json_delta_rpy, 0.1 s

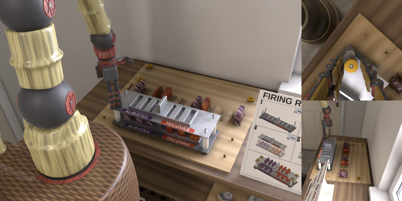R 440 116 132, 1 0 -100, 76 64 0, 36. Base. Camera -388 -516 956, 67 38 -63, 44 -90 -8

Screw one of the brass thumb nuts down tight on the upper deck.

{"arm": {"position": {"x": -0.1, "y": 0.3, "z": -0.5}, "rotation": {"roll": 0.1, "pitch": 0.2, "yaw": 12.3}, "grip": 0.00}}
